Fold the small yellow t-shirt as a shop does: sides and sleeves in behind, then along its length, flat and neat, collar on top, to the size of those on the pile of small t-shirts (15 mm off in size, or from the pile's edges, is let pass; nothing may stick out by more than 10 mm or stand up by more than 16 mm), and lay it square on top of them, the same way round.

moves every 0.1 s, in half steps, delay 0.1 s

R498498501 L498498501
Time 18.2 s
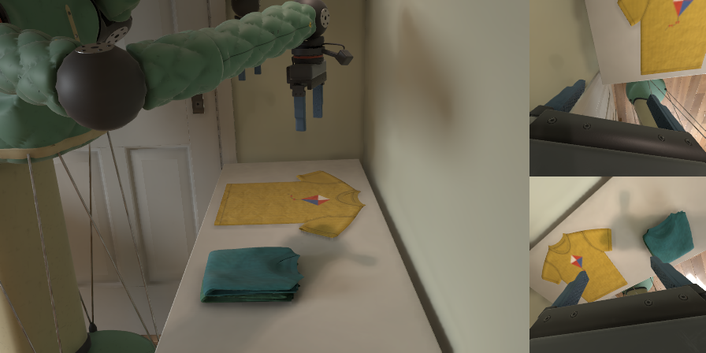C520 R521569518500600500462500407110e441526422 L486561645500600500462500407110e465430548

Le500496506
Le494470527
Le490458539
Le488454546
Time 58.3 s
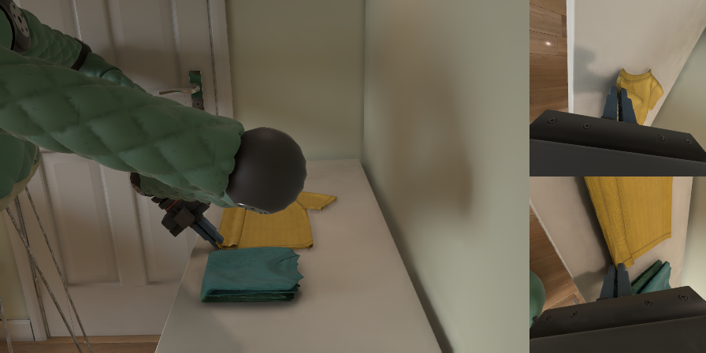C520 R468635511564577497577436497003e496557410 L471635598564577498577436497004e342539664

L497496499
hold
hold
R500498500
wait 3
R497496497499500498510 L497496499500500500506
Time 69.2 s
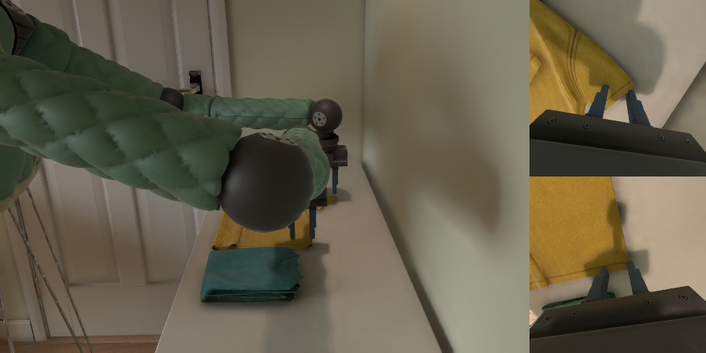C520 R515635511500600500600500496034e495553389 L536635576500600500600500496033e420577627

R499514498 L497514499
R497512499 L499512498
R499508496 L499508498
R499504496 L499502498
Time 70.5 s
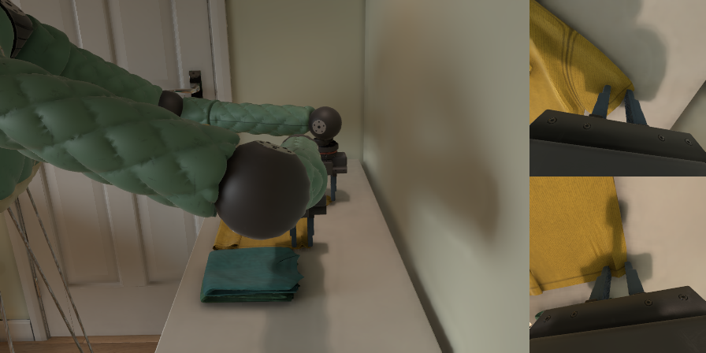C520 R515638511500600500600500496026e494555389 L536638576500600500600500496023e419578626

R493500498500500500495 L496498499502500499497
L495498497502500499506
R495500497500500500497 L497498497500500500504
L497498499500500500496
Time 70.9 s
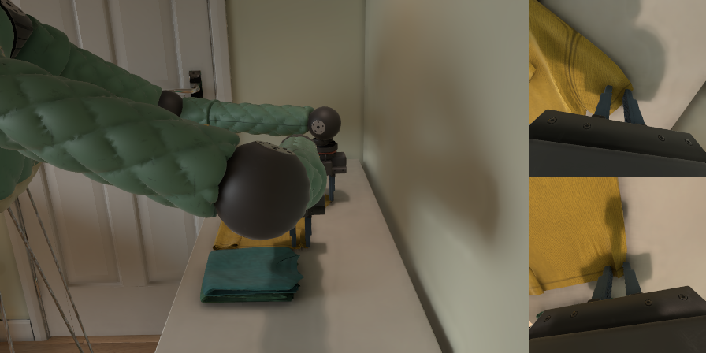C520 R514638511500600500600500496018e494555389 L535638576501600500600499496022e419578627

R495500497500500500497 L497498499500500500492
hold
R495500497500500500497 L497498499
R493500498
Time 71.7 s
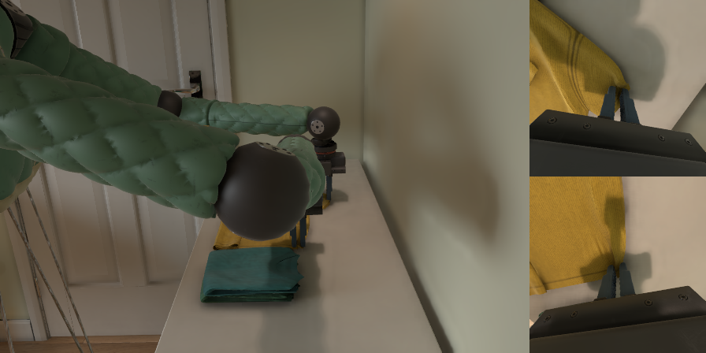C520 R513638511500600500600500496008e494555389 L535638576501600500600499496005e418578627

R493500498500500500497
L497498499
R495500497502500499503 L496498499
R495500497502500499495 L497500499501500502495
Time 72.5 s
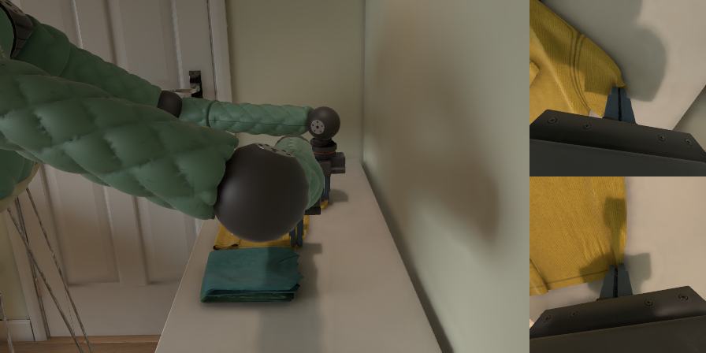C520 R512638511501600500600499496004e494555389 L534638576500600500600500496002e418578627

R497500499
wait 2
R497498499499500498500 L497492499501500497500
R497496499 L497486499501500496500
R497494499501500496500 L497482499500498494500
R497494499501500496500 L497480497
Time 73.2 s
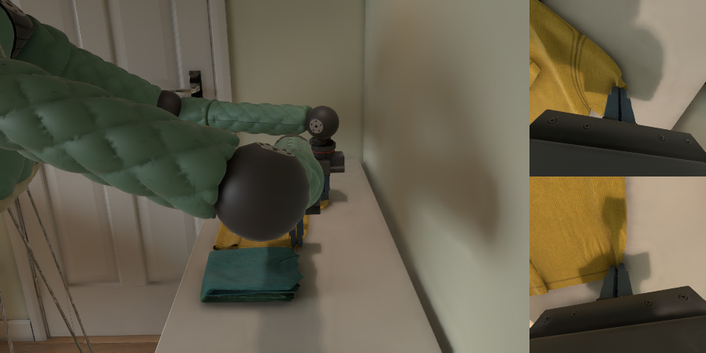C520 R512638511503600500600497496004e494555389 L534637576503600500600497496002e417578628

R497492497500500494500 L494478496501500496500
R497490497500500494500 L495478497500500494500
R497490499500500494500e503494509 L493476498499500492500
R497490499499500492500e503494509 L491472499499500492500
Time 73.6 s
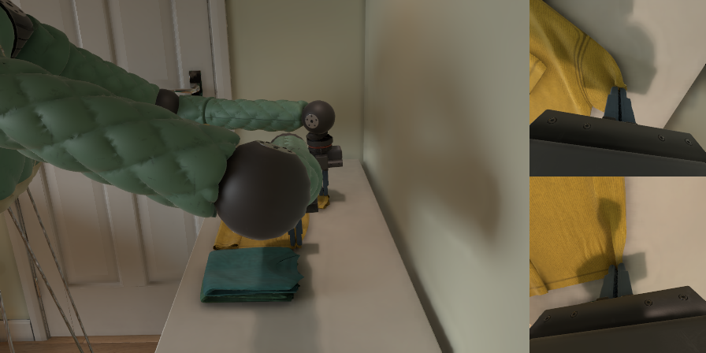C520 R511637511506600500600494496004e494553388 L534633576506600500600494496002e415577630

R496490499499500492500e503496508 L487470500499500492500
R495490497501500491500 L485470499499500492500
R495488497501500489500 L480466498499500490500
R493486498500500487500 L477462499500500487500e481490519
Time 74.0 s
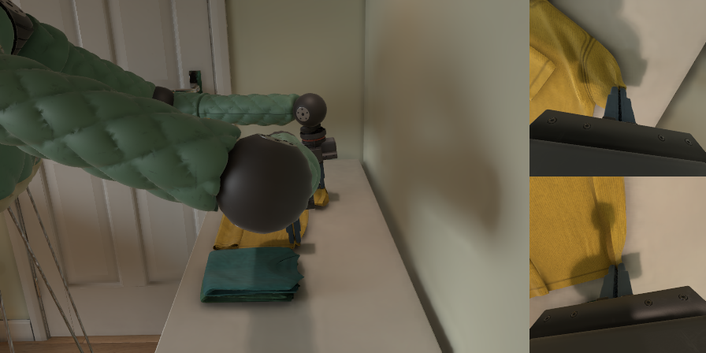C520 R511635511513599500599487496004e495552388 L531627576513599500599487496002e410575634

R489486499500500487500 L470462499500500487500e476488523
R489486499500500487500 L466464501500500487500
R489488499499500485500 L461466498499500485500
R487488498499500484500 L455466498499500485500
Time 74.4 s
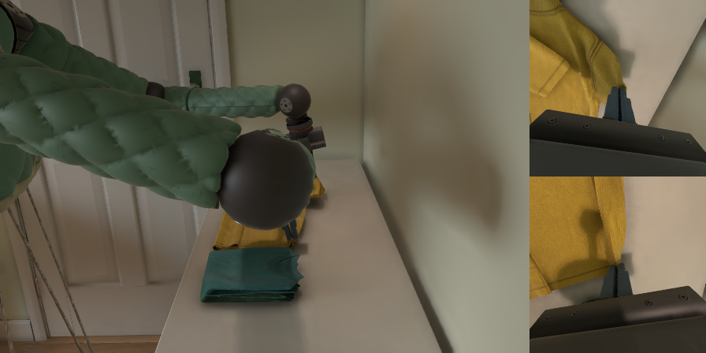C520 R509632511524597500597476496004e495551388 L523619576524597500597476496002e402572641

R485490499499500484500 L449470500499500485500
R483490499499500484500 L446476501499500485500
R482492497499500484500 L441480500499500484500
R484492497499500484500 L441484499499500484500e438482529
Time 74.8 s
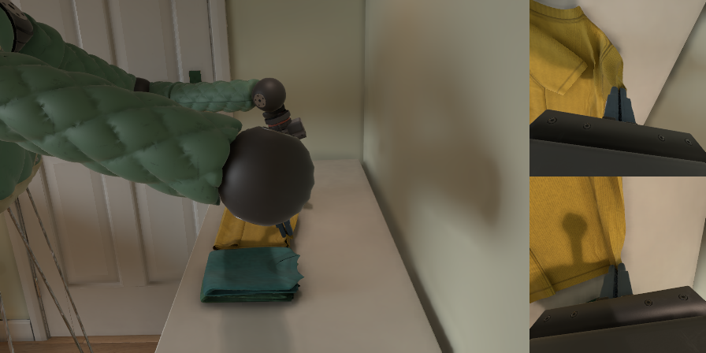C520 R506631511534594499594466497004e496550389 L513614577534594499594466496002e388569648

R487494498499500484500 L442492498499500484500e441480526
R487496500501500483500 L445498499499500484500
R487500500501500483500 L448506501499500484500
R489498499499500484500e502502520 L450510502501500483500
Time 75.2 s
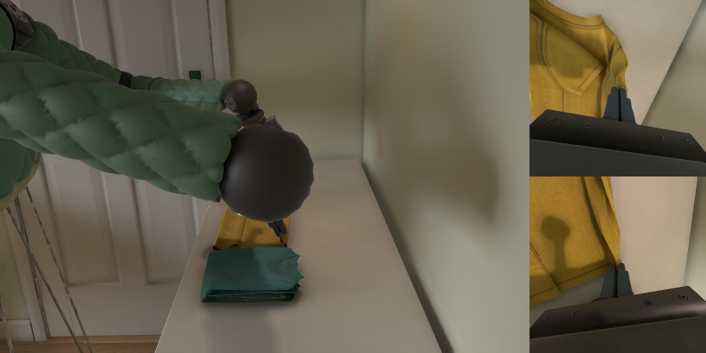C520 R503631511545589499589455497004e496551391 L501613577545589498589455497002e374564654

R491498499499500484500e504498520 L454514501501500483500
R491500499501500483500 L458520499499500484500
R493502498501500485500 L466522499499500485500
R493504498499500485500 L470522499500500487500
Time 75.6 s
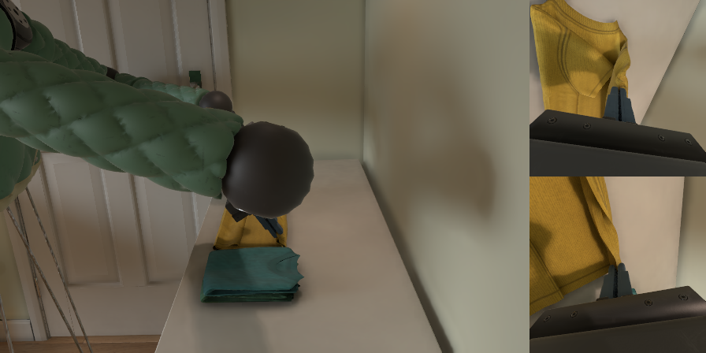C520 R501631511556583498583444497004e496551394 L492618578556583498583444497002e362561657

R495504497500500487500 L472524499500500487500
R495502497500500487500 L477524499500500487500
R495502497499500490500 L482524497499500492500
R496504499 L484522497500500494500
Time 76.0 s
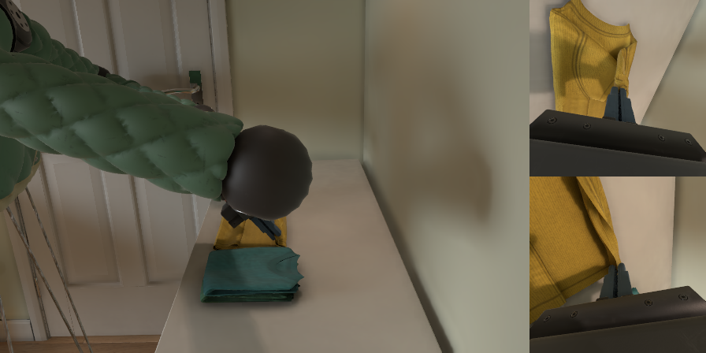C520 R500632511563577498577437497004e496552396 L487623578563578498578437497002e356561658

R497502499 L489518499
R497502497 L491518499
R497502497 L493516498
L495514497e506504498
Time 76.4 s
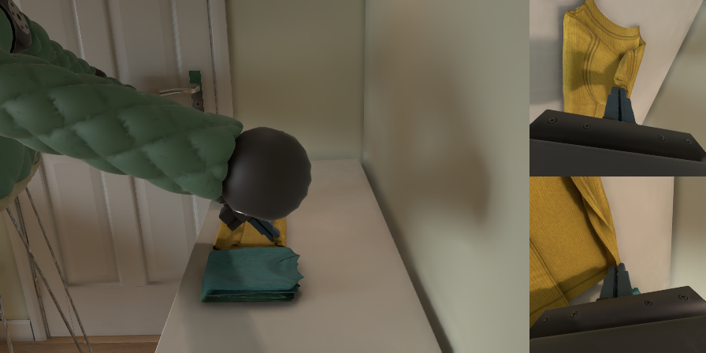C520 R500633511564577498577436497004e496553397 L485628578564576498576436497002e354562658

R497500499499500498500 L495512497e506504498
R497502499 L497510499
L497512499
R499498498 L497508499
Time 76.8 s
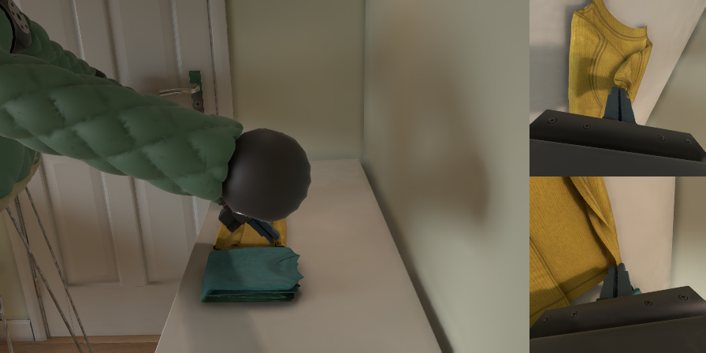C520 R500634511564576497576435498004e496554397 L484631578564576498576436497002e354562657

R499498498 L497504499
hold
hold
hold
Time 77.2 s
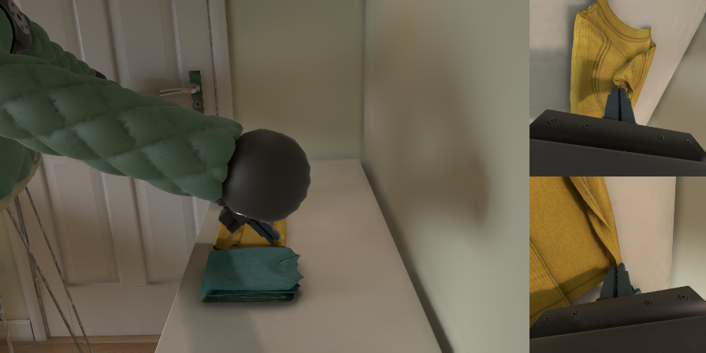C520 R500634511564576497576435497004e496554397 L484633578564577498576436497002e354563657

R499498498502500499510 L499496498500500500510
R499498498502500499506 L497496499500500500508
R497496497
hold
L499496496500500500497
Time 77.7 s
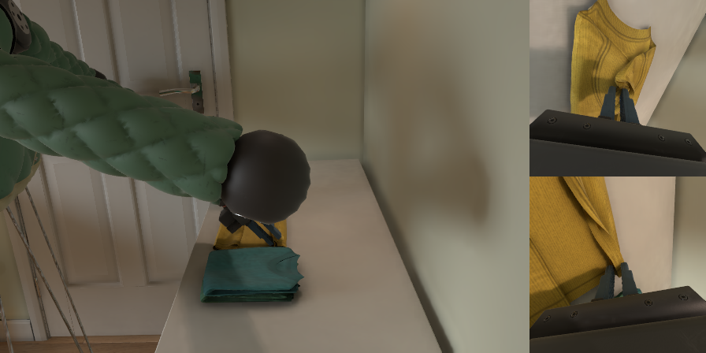C520 R500634511565576498576435497009e496554397 L484633578564577498577436497010e353563657

R499498498
L499496498500500500506
hold
hold
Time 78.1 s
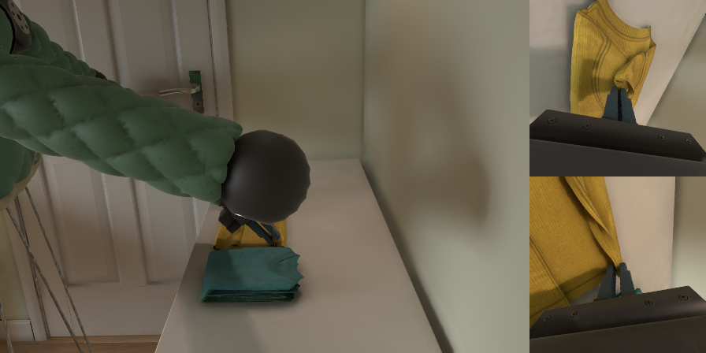C520 R500634511565576498576435497009e496554397 L484633578564577498577436497009e354563657

hold
R499496498500500500509 L497498499500500500509
R497496499
L497496497
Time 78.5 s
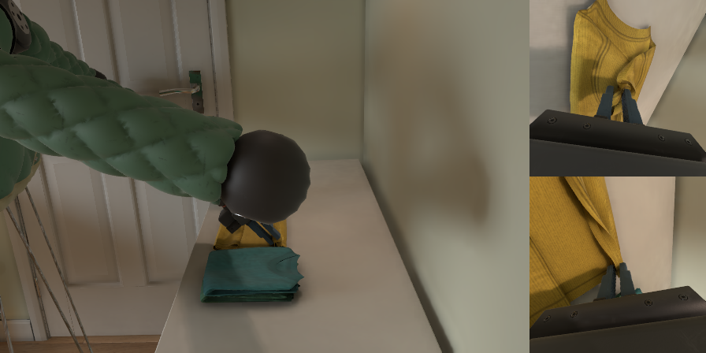C520 R500634511565576498576435497009e496554397 L484633578564577498577436497018e354563657

hold
hold
R495498497 L496496499
R493496498 L491496499
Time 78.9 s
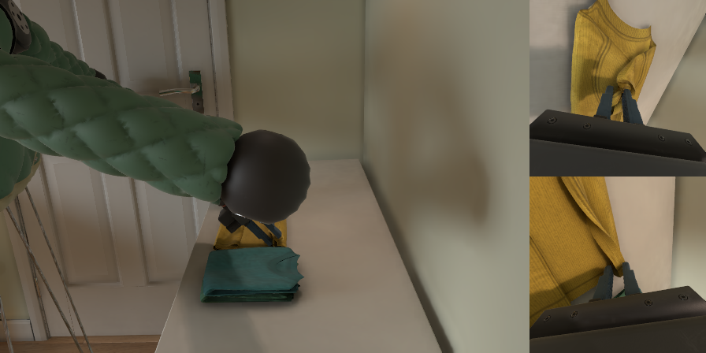C520 R500634511565576498576435497018e496554397 L484633578564577498577436497018e353562657

R489496499 L487496498
R485496499 L483496499
R480498498 L479496501
R480496498 L477496499
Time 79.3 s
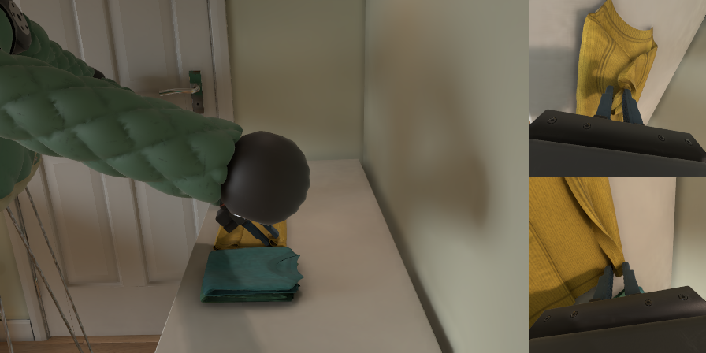C520 R497634511565576498576435497018e495555397 L480632578564577498577436497018e351560658

R478496499e502500512 L476494497
R477496499 L474494498
R477496499 L472496499
R477496499 L472496499
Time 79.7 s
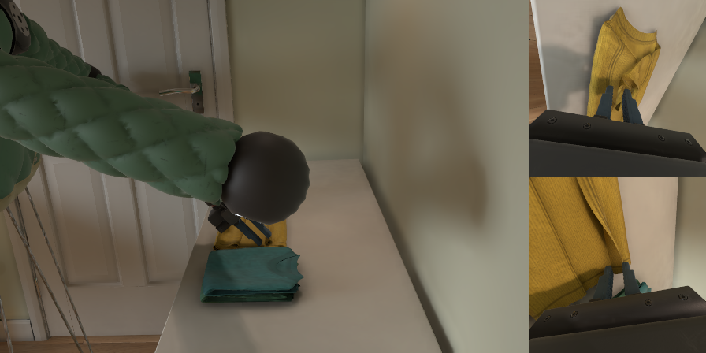C520 R492634512565576498576435497018e495555399 L475632578564577498577436497018e348557659

R475496500 L472494499
R477496499 L475492500
R477492499 L473492501
R477488499 L472488499
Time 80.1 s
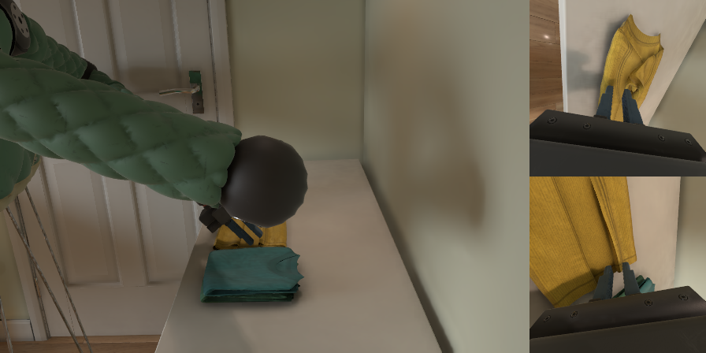C520 R487633512565576498576435497018e495557400 L469631579564577498577436497018e345553661

R476482497 L474482498
R474476498 L472478499
R474474498 L477476499
R472472499501500502504e504492511 L480474498500500500504
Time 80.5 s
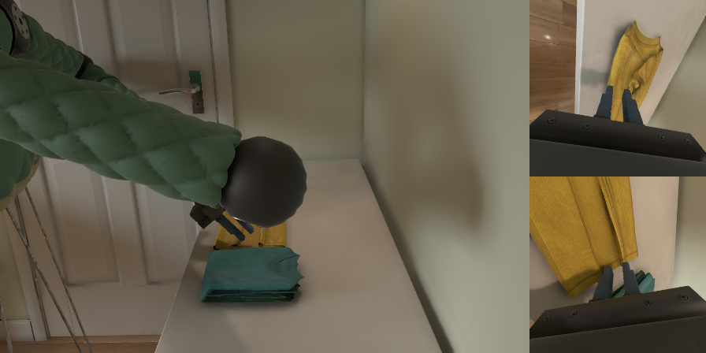C520 R482629512565576498576435497018e495557401 L464627579564577498577436497018e342546663

R471470501501500508500 L487470498501500508500
R467464502501500515506 L491466499501500515505
R464464506499500517500 L495462497501500516500
R462462506499500517505 L495458497502500518504
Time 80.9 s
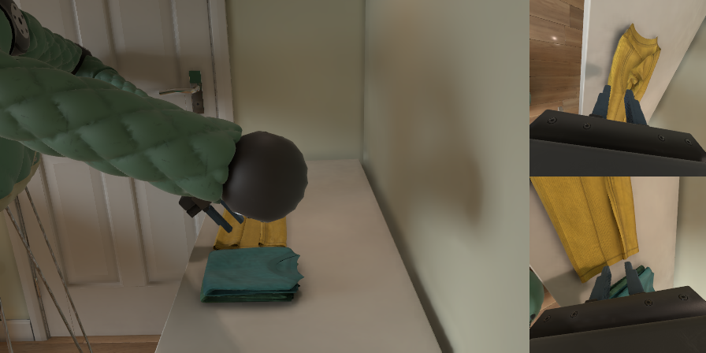C520 R476623513559581498581441497026e496556402 L462622579559581498581441497026e343542664

R459456509500500519500 L496456499502500518500
R461458509501500516500 L497458499501500516500
R473472507501500510500 L497472497499500511500
R488488502 L497488497
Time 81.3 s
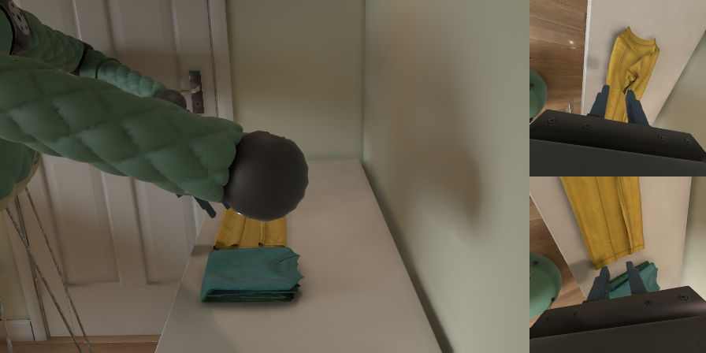C520 R468615515548588498588452497031e496556403 L462613579548588499588452497030e346540664

R497496499 L499496498
hold
hold
hold
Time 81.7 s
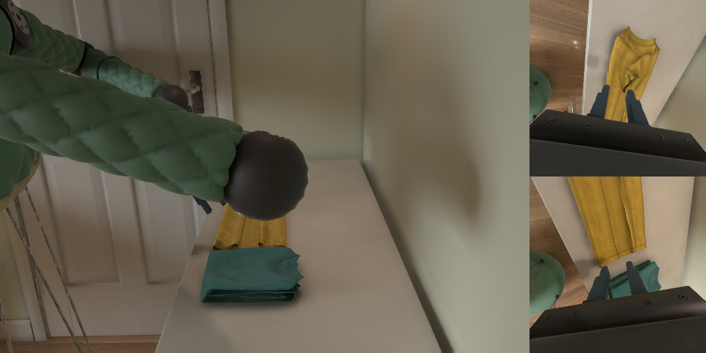C520 R467614515547588498588453497031e496556403 L462613579547588498588453497030e346540664

L520508498502500512500e532536494
L542516494501500523500
L552520491501500527500
L546520493502500525500
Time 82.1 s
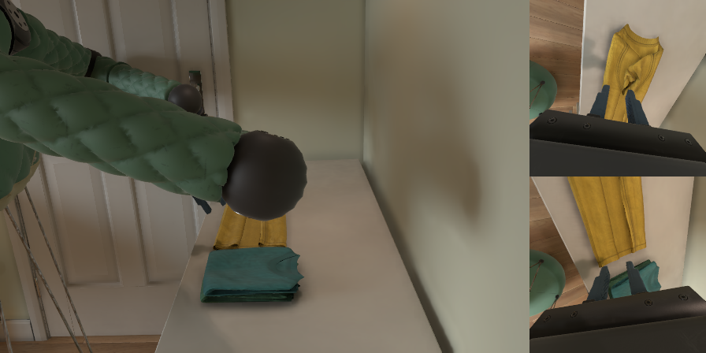C520 R468614515547588498588453497031e496556403 L470617578533595499594467497030e356551661

L540520495502500525500
L536518494502500525503
L530518494502500525500
L525520494502500527500
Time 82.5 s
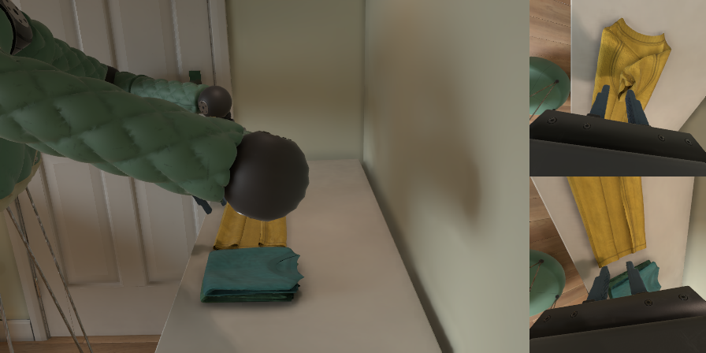C520 R467614515547588498588453497031e496556403 L477621577516599500599484496033e370563655

L518520496501500527500
L511518496501500523500
L506518498502500514500
L502520499
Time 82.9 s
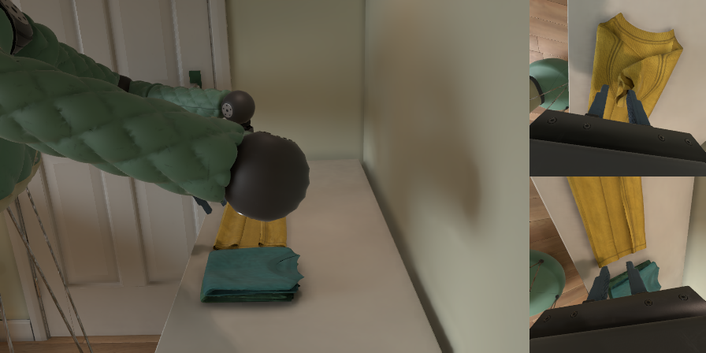C520 R467614515547588498588453497031e496556404 L481627577499600501600501496033e379569651

L501520497500500500500
L499518498
L499518498
L501520497
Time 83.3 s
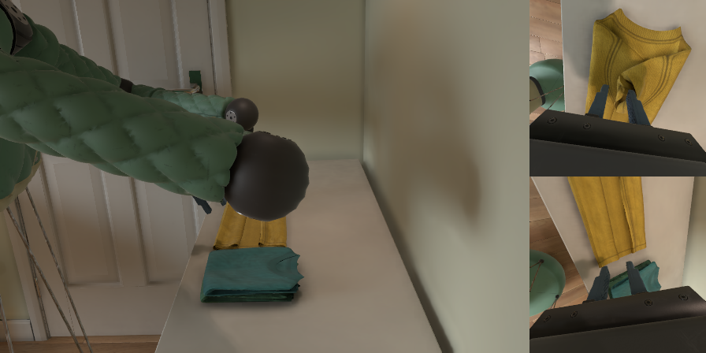C520 R467614515547588498588452497031e496556404 L481632577500600500600500496033e379571650

L501520497
L500516500
L497510499
hold
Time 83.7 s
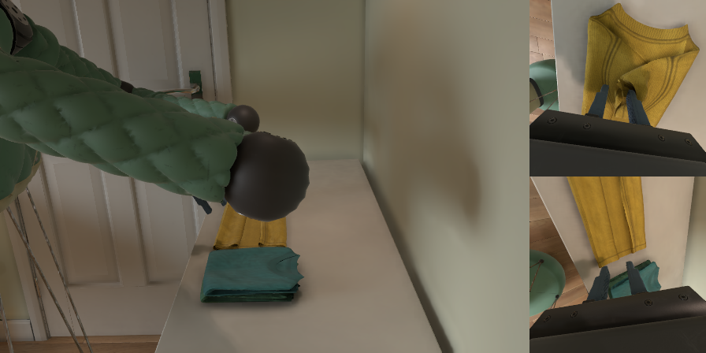C520 R467614515547588498588453497031e496556403 L481635577500600500600500496033e378573649

hold
hold
hold
L496498499e504496501
L491498499
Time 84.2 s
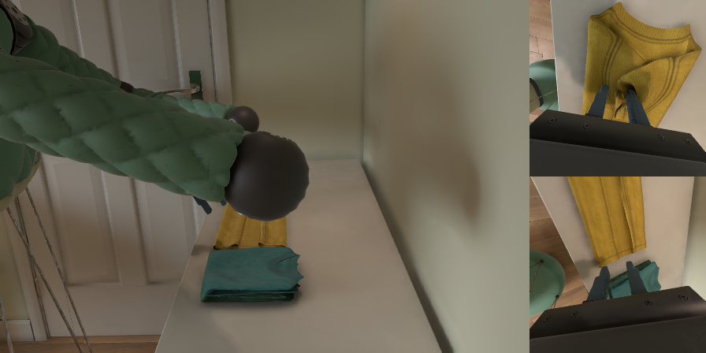C520 R467614515547588498588453497031e496556403 L481635577500600500600500496033e378572649

L487496500
L487496500
L489496499
L489496499
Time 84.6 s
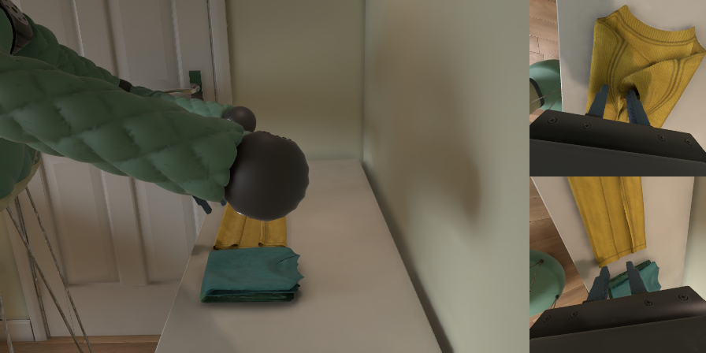C520 R467614515547588498588453497031e496556404 L478635577500600501600500496033e377571650

L489496499
L489498499
L489498499
L489496499
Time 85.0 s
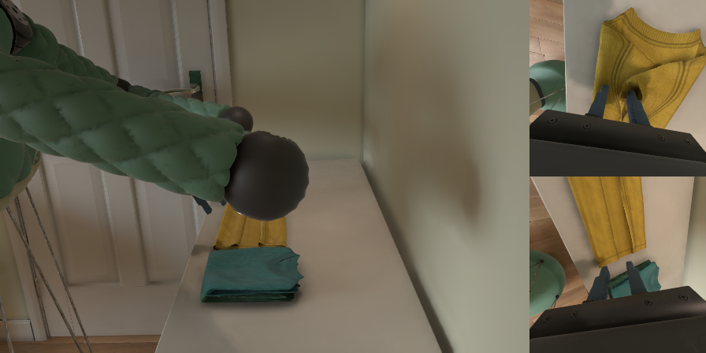C520 R467614515547588498588453497031e496556403 L476636578500600500600500496033e375570651

L489496499500500500497
L489496499500500500508
L489498499
L489498499
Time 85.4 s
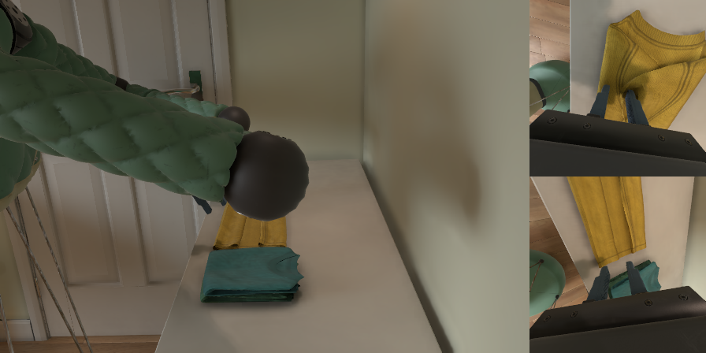C520 R467614515547588498588453497031e496556403 L475635578500600500600500496031e373569652

L487498500
L489496499
L493496498
hold
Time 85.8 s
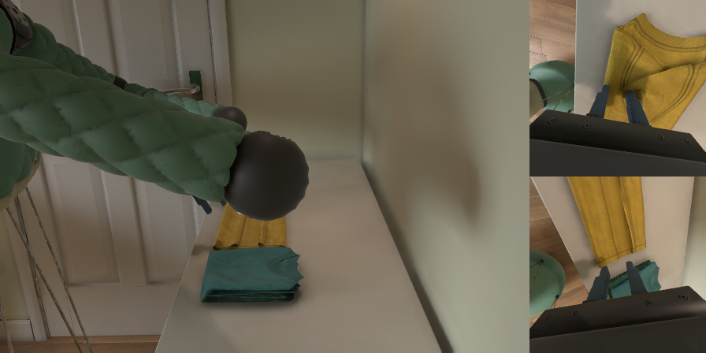C520 R467614515547588498588453497031e496556403 L473635578500600500600500496031e372568653

hold
L496498501
L493498504
L491496505
L493496504
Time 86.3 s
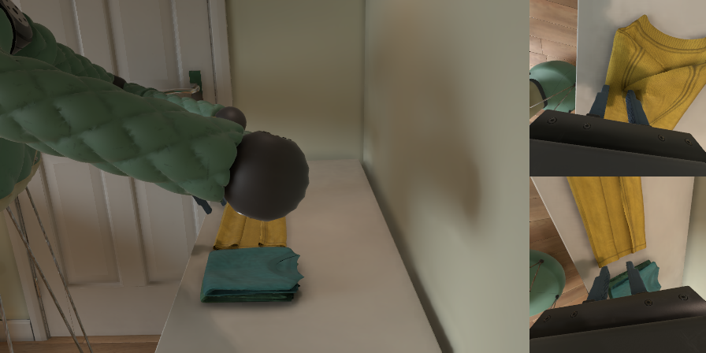C520 R467614515547588498588453497031e496556403 L472636579500600500600500496031e371568653

L493498504
L493498504
L493496504
L493496504
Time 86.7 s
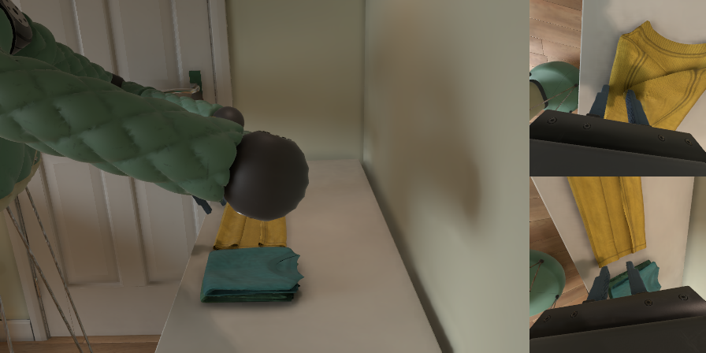C520 R467614515547588498588453497031e496556403 L471636580500600500600500496031e370566654

L493498504
L493498504
L493498504
L493498504
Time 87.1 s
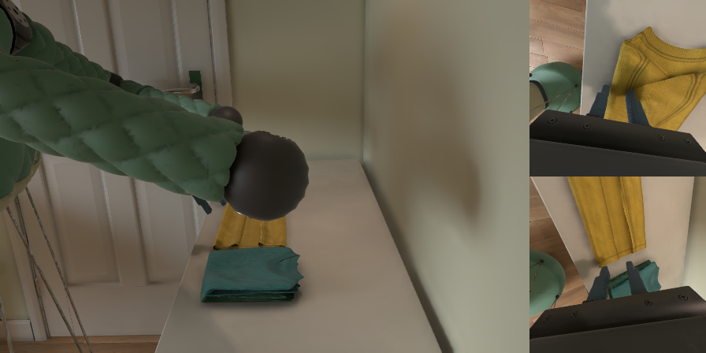C520 R467614515547588498588453497031e496556403 L470636582500600500600500496031e368565655

L493496504
L492496503
hold
L497498499
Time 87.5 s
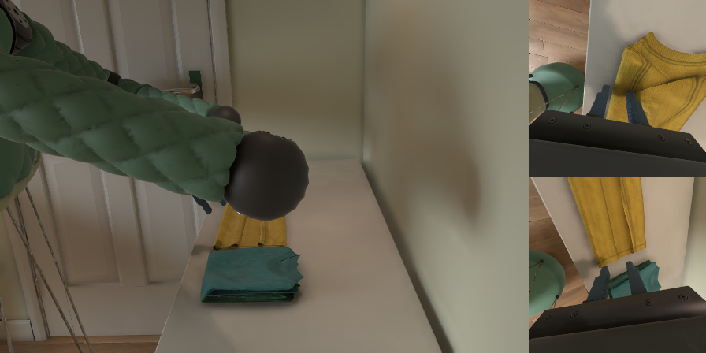C520 R467614515547588498588453497031e496556403 L468636583500600500600500496031e367564655

hold
hold
R520498496496488506503 L497484499500502500500
R539498496493476511505e510462473 L496470499500504500500
R546498493491470511500 L497466499500504500500
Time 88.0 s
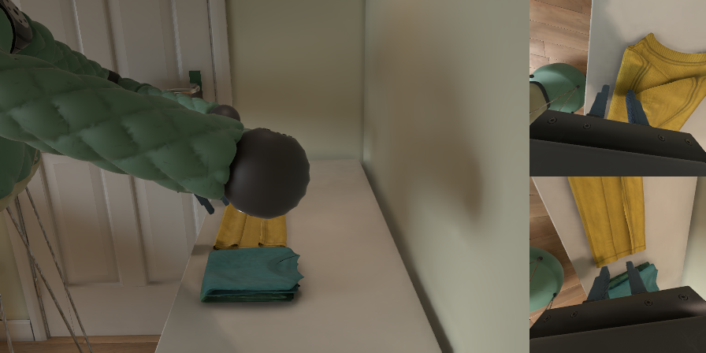C520 R473615515543590500590457509036e497552400 L468632583500600500600500494031e367563656

R544498494491470511505 L497468497499506498505
R543498496489470512500 L495470491499518498500
R540498495489470512500 L493472485500530500509
R539500496491470511500 L493472473500534500500
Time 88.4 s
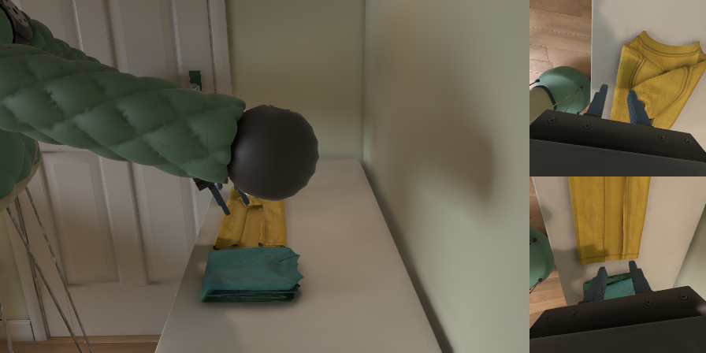C520 R481615514536593501589466530039e498544395 L467627581500600500598500482040e367561657

R535500497491470511505 L494470462500534500503
R535500497491470511500 L493472452500534500500
R530500496491472511503 L491474446500534500504
R528502495491472511500 L491478442501536502500
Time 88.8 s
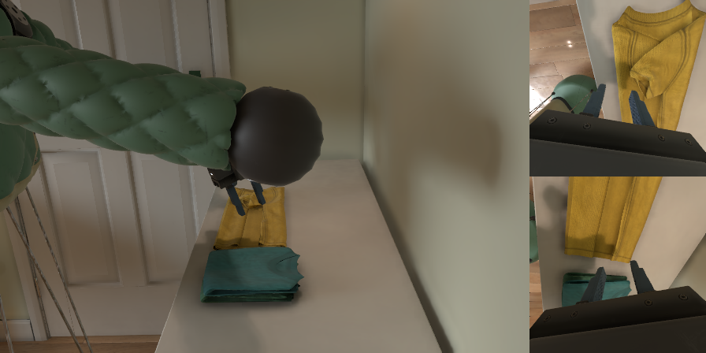C520 R489616514527596502583476551047e499538392 L466622572500600500590500457047e371562655

R525500498491470511503 L493480439500536500503e543518484
R520500498491470511500e505480509 L494484443500534500500
R516502499491470511500e506480511 L494488443500534500500
R512502498492472509500 L496494444500534500500
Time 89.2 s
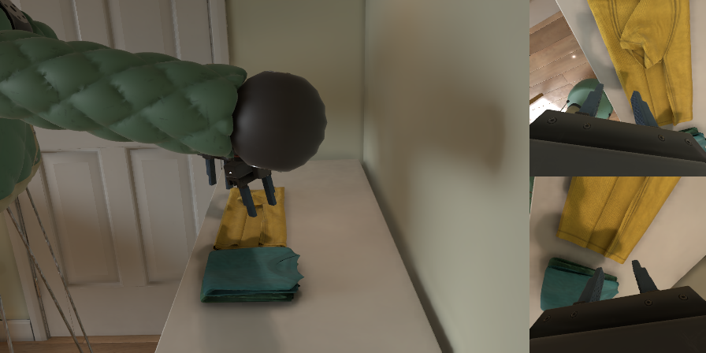C520 R494617514518598500570487570050e500534392 L465619560500600500576500435050e380566652

R512504498496472506500 L498498442500534500500
R512506498497472505500 L500500437500532500500
R512508498498472507500 L501504432500532500500
R511508501500474506500 L504506429500532500500
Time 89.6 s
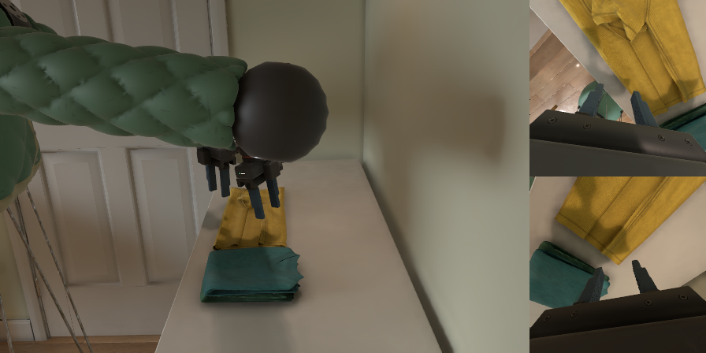C520 R498619514512599500552493585050e500532392 L465620545500600500554500416050e389573646

R509510501500474506500 L505506431500532500500
R509510501497472505500 L505508431500532500500
R506512500497472505500 L505510431500534500500
R504512501498474507500 L506510435500534500500
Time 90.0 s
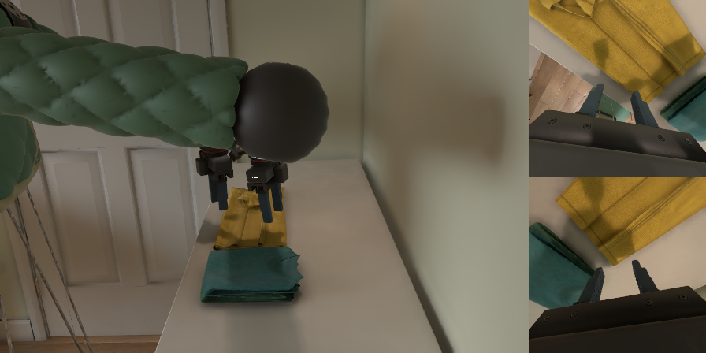C520 R499621514508600501536496593050e500532392 L466622532500600500535500406050e400580637

R506514500498472507500 L507510439500532500500e551516462
R504514501498472507500 L506510448500532500500
R502514499497474505500 L505510456499532498500
R502512499499474504500 L503512465499532498500
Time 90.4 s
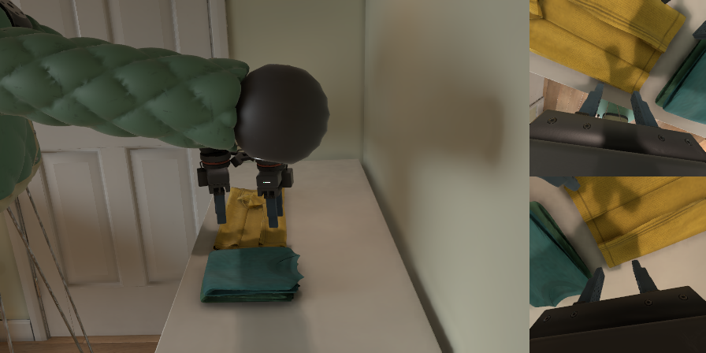C520 R501625515502600500514499599050e500533394 L468625520500600500507500400050e409583630

R500512500499474504500 L503512476500530500500
R499512498499484504500 L503510484500518500500
R499512498 L501512489
R497512499e500508513 L500514494
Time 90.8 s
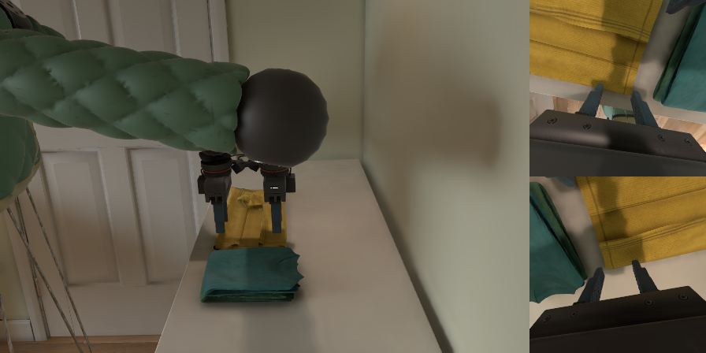C520 R501629515500600500504500600050e500535394 L469629517500600500496500400050e411584628

R496514499 L501514496
R497514497 L501514496
R495516497 L501516496
hold
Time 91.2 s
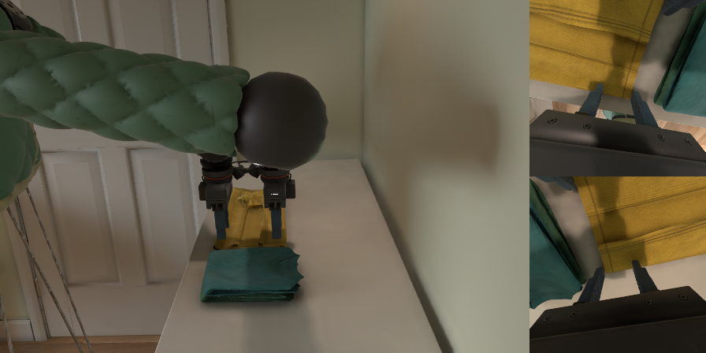C520 R501632515500600500504500600050e500536395 L469632516500600500496500400050e411585627

R497500499
L497498499
hold
hold
hold
